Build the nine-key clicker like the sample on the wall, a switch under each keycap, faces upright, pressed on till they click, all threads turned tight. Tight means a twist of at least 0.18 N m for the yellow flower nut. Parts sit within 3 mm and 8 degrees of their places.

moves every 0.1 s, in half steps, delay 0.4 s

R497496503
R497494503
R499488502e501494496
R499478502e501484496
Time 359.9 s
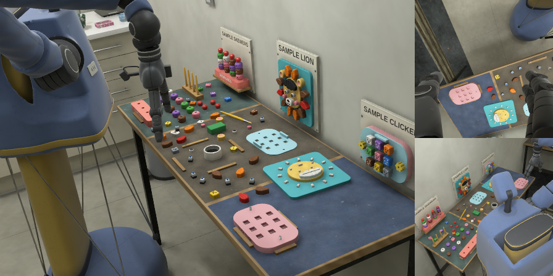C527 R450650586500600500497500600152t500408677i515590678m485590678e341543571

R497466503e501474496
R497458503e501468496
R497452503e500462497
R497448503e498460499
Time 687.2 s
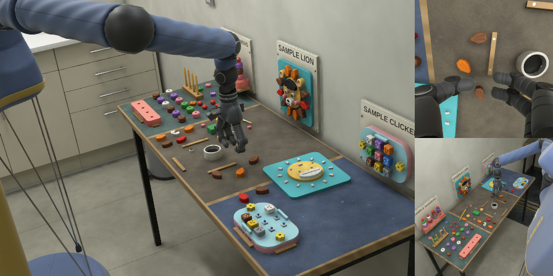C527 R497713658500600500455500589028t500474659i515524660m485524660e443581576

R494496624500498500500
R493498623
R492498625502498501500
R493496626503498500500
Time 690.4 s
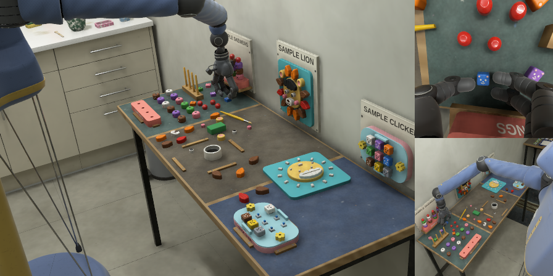C527 R494728798503600501449500586028t500474659i515524660m485524660e468596701

hold
Rt500504500i500495500m500495500
hold
Rt500504499i500495500m500495500
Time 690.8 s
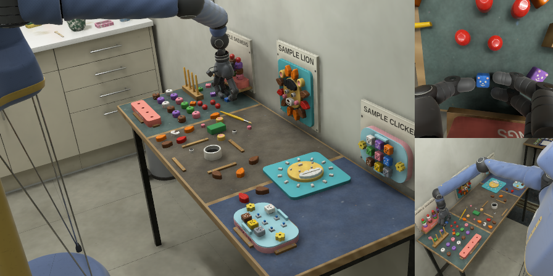C527 R495729798503600501449500586028t500474659i515524660m485524660e468597701

Rt500504499i500495500m500495500
Rt500503500i500495500m500495500
Rt500499500i500499500m500499500
R497498497t500503497i500498498m500498498
Rt500506496i500495497m500495497
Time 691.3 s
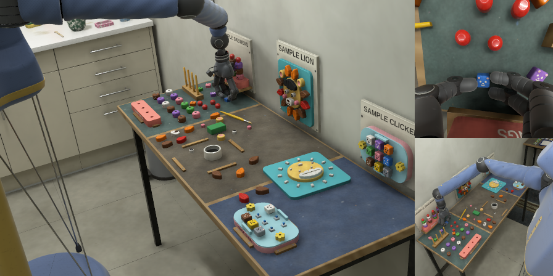C527 R495729798503600501449500586018t500478659i515519660m485519660e468597701

Rt500509495i500494496m500494496
hold
R496492499t500510496i500492497m500492497
R491484498t500510495e500492503
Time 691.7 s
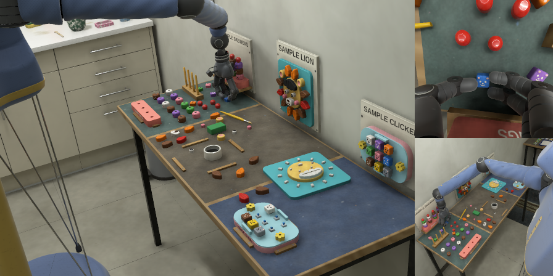C527 R495729798503600501449500586017t500478659i515518660m485518660e468597701

R488472496
R485458496
R492448488500504500500
R503438474499510502500
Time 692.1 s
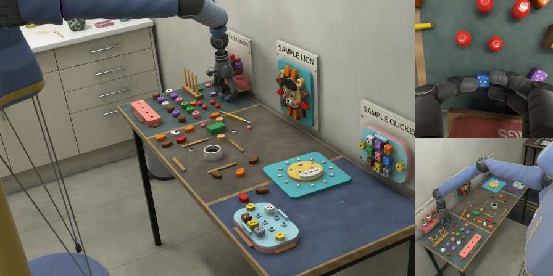C527 R494728798503600501449500586017t500478659i515518660m485518660e468596701

R511444445499522502500
R513466405500536503500e518486411
R511484378500546503500
R511492370499550504500
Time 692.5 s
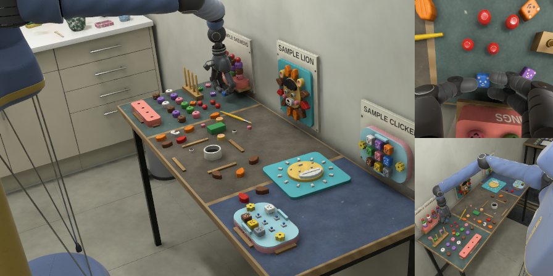C527 R493719796503600502451500587017t500478659i515518661m485518661e470591697

R509496371499548504500
R510498377499548502500
R510498374499548502500e494502390
R508496375499548504500e490498394
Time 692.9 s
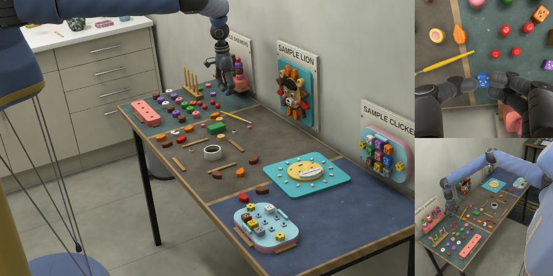C527 R496713774502600501478500598017t500478659i515518661m485518661e473587678

R511496372500548503500e484500389
R510498374499548502500e479502393
R509496371499548502500e475498395
R510498374500548500500
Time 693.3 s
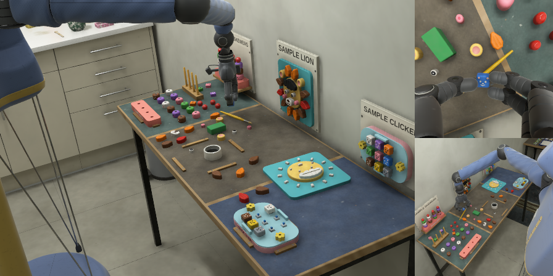C527 R499713746501600500515499599017t500478659i515518661m485518661e473588651

R510498374500548500500
R510496374499546502500
R510496377499546502500
R510496377498548499500
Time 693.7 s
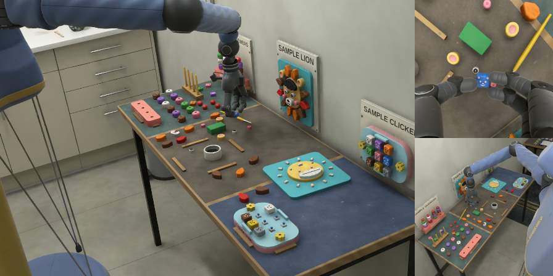C527 R502713714500600501554499584017t500478659i515518661m485518661e467587619

R508498375498548499500
R510496374499548502500
R511496372499548502500
R511496372498548499500
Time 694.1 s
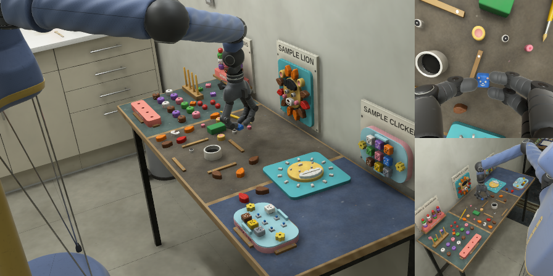C527 R505713686500600500581500559017t500478659i515518661m485518661e457586597

R508496375498548499500
R510496374500548500500
R512496374500548500500
R511498375498546499500
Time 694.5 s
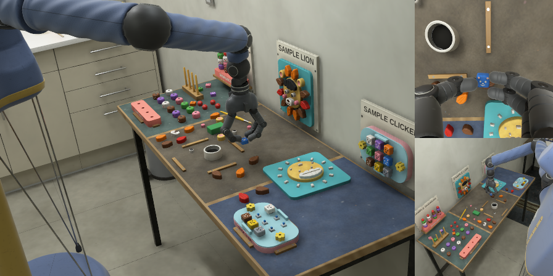C527 R508713658500600500597500525017t500478659i515518661m485518661e446583580

R510496374498548499500
R510496374498548499500
R510496374498548499500
R510496374498548499500
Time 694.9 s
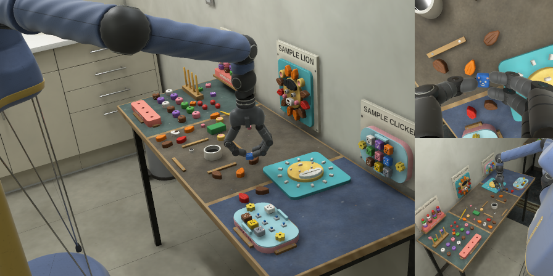C527 R510713633499600500600501493017t500478659i515518661m485518661e438581569

R510496374498548499500
R510496374497546500500
R510494374497548500500
R511492375497548500500
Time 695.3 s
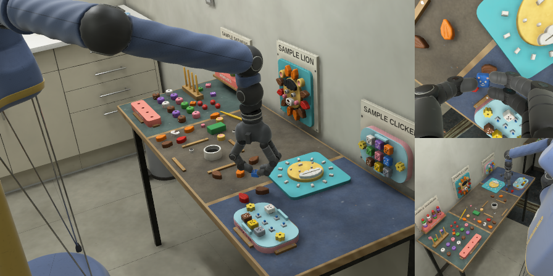C527 R513713601499600500588500453017t500478659i515518661m485518661e427576558

R510490377497546500500
R509490384498544499500e498528496
R507492405498536499500e500530500
R507492421497530500500e511528509
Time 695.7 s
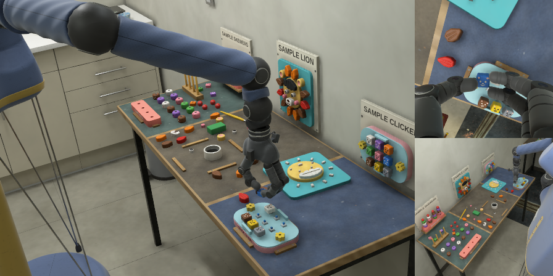C527 R516713577498600499569500427017t500478659i515518661m485518661e423574555

R501494452499518502500
R499496489
hold
hold
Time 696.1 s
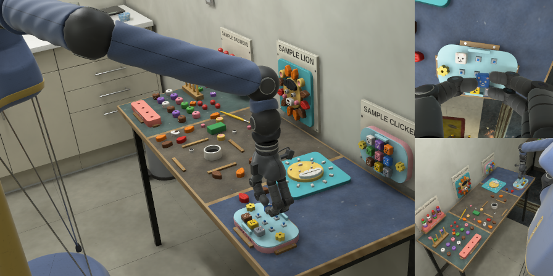C527 R518712554497600499545500411017t500478659i515518661m485518661e421576553

hold
hold
hold
hold
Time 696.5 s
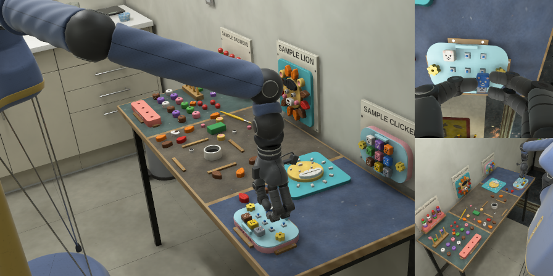C527 R519711551497600499541500409017t500478659i515518661m485518661e421577554

R496496502
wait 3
R496510502500502500500
R496524502
R496530502
R496528502
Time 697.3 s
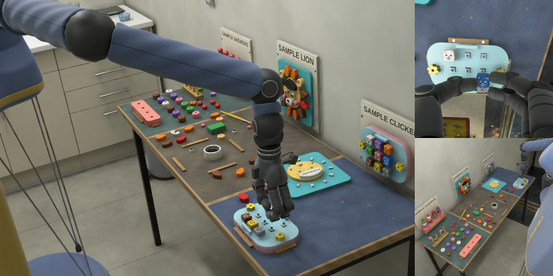C527 R518711551497600499541500409017t500478659i515518661m485518661e421577554

R496520502
R497512500
R496506499
R496504499
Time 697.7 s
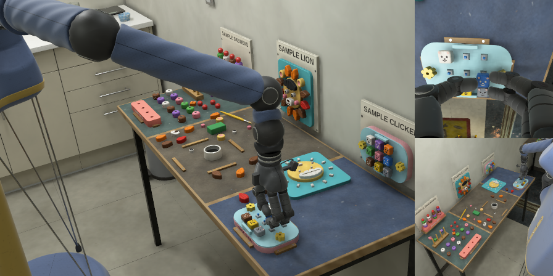C527 R518718551496600499540500408017t500478659i515518661m485518661e424578556

R497506500
R499504502
hold
R496502502
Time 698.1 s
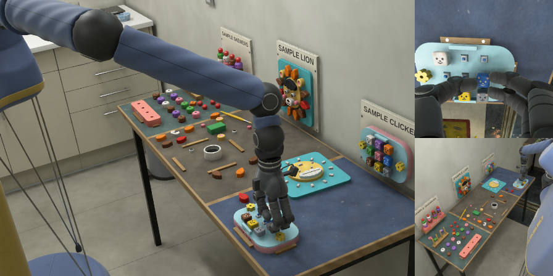C527 R518721551497600499540500408017t500478659i515518661m485518661e425578557

hold
hold
Rt500505498i500496498m500496498
R497500500t500501500i500499500m500499500
Rt500498500i500502500m500502500
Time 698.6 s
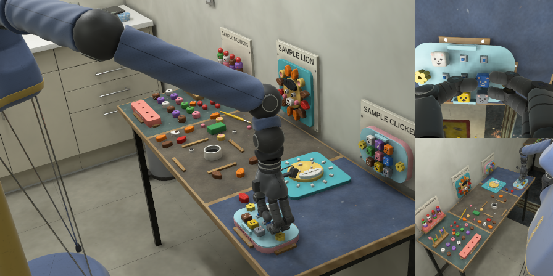C527 R518722551497600499540500408017t500478659i515518661m485518661e425578557

Rt500497500i500503500m500503500
Rt500497500i500503500
Ri500502500m500502500
Rt500501500i500502500m500502500
hold
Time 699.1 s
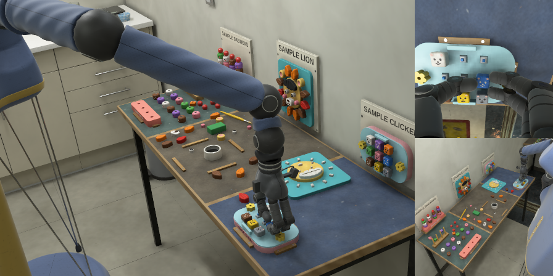C527 R518722551497600499540500408019t500477659i515518660m485518661e425579557

R496494502
R496492502
R497486500
R497478500
R502478491495500496500
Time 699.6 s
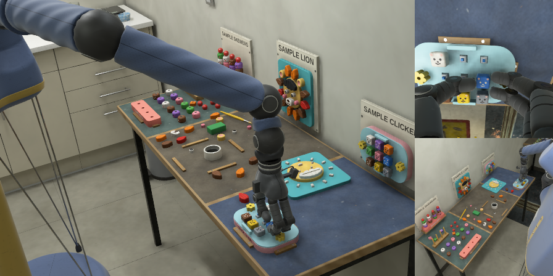C527 R518722551497600499540500408023t500476659i515522661m485522661e425578557

R509488474486500489500
R511498470486500486500e492514494
R504504485492500491500e498516499
R500510497e508514509
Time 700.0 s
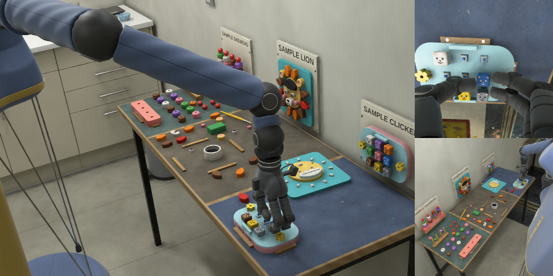C527 R519719551497600498540500408023t500476659i515522661m485522661e423578556

R496516502e517514514
R496522505e516522515
R495534503t500499502e520528516
R497538500t500497505e520520519
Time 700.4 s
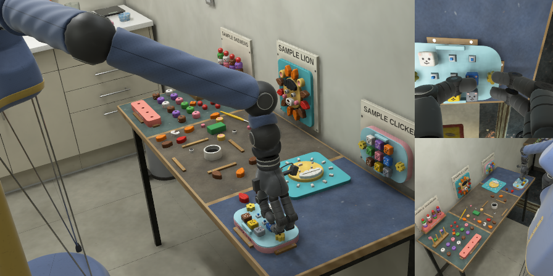C527 R521719546504599491540490409023t500476659i515522661m485522661e421579553

R498532496t500494508e522510518
Rt500492511e519506515
Rt500490513
Rt500489514
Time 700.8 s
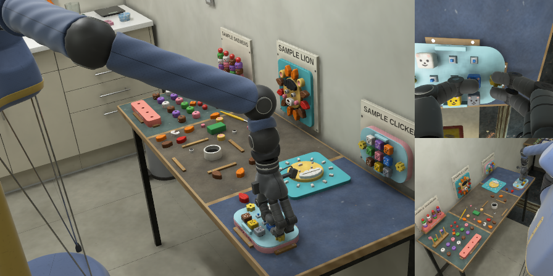C527 R520723548504600492540491409017t500482651i515522661m485522661e421584554

Rt500487515
R498528493490500497500t500486516
R499528494481500492500t500484517e498518499
R498528496478502492500t500483517e494524498
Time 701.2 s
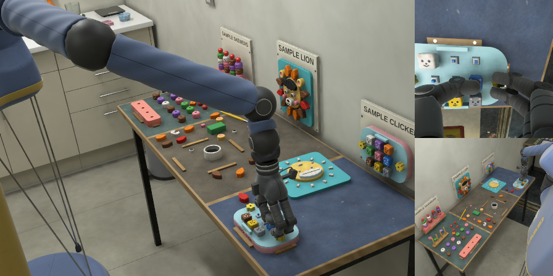C527 R520723548504600493540492409017t500483650i515522661m485522661e421584554

Rt500482518
Rt500481516
Rt500480516
Rt500479516
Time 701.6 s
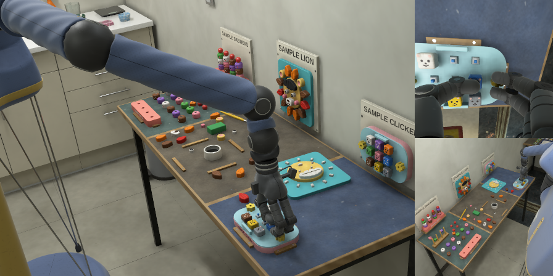C527 R520722548505599489540488409017t500482652i515522661m485522661e420585553

R498524493t500475516i500502499m500502499
R498502493t500474516
R497482495t500473515i500502500
R494472501t500476511m500501500
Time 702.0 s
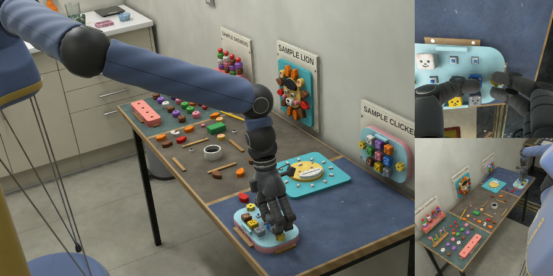C527 R520722548507599486540485410017t500483654i515522661m485522661e418588552

R491466514496498499500t500480507
R490466531500492500500t500489502
R486472558506484502500t500508495e500502500
R481486593509472505500t500517491e506504505
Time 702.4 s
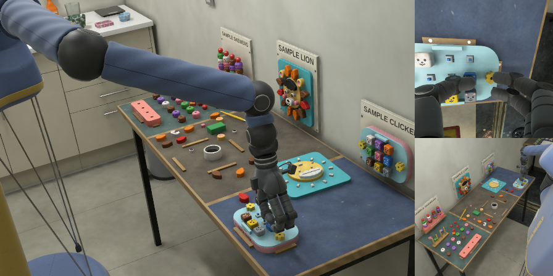C527 R521717546507599484539483410035t500466666i515524660m485524660e415588550

R481496619508464506500t500516492e516498513
R479498627508462506500t500509495
R479498624509462508500
R478498626509462508500t500502499
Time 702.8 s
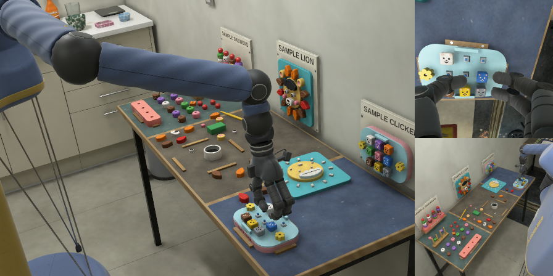C527 R518713559507599489551487415036t500465664i515524660m485524660e412588548

R478498626508462509500e543492532
R479498627508462509500e551494539
R480498626507462508500
R478498626503462505500
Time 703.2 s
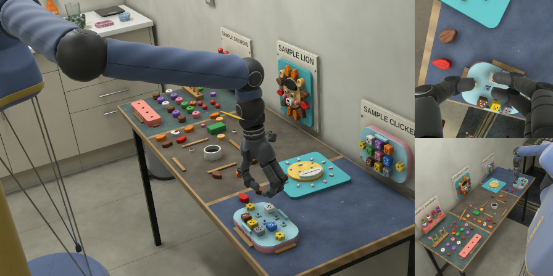C527 R514713587505600495574493433027t500474659i515524660m485524660e417586551

R476498625502462504500
R478496626502462501500
R478496626502462501500
R477496623502462501500
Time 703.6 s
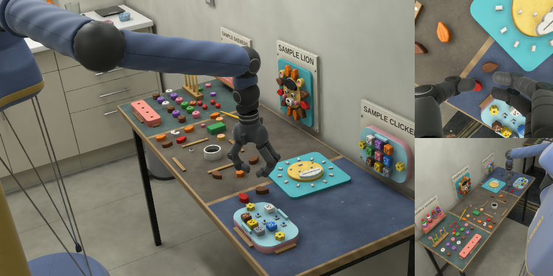C527 R510713615501600499590499457027t500475659i515524660m485524660e427584559

R479498624502462501500
R479498624503462500500
R477498623503462500500
R477496623502462501500
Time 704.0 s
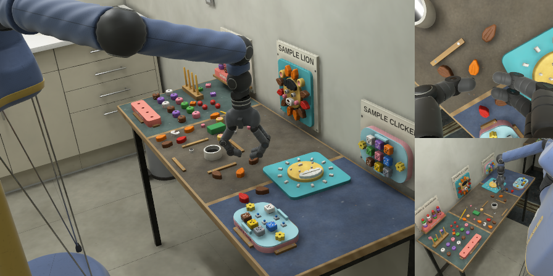C527 R506713642500600499599500485027t500475659i515524660m485524660e439580571

R479496624502462501500
R478496626500462500500
R477496623500464500500
R479496624502462501500
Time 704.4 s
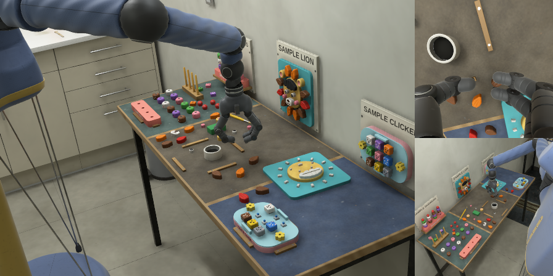C527 R501713670500600500599500515027t500475659i515524660m485524660e452578587

R480496623503462500500
R477496623501462498500
R477496623500462500500
R478496626502462501500
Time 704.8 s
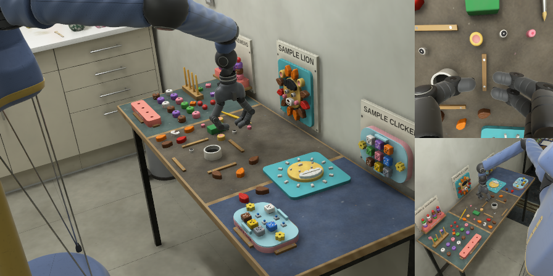C527 R498713694500600499592500539027t500475659i515524660m485524660e460577603

R480498623501464498500
R480496623501462498500
R479496624500462500500e518472633
R477496623500462500500e513466634
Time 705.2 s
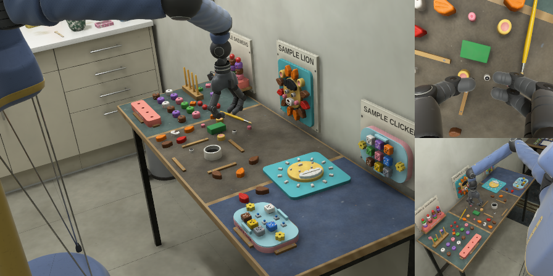C527 R493713722500600499576501564027t500475659i515524660m485524660e469578626

R479494624501462498500e504488622
R479498624503462500500e497506618
R480496623503462500500e490506620
R480496623501462498500e486502622
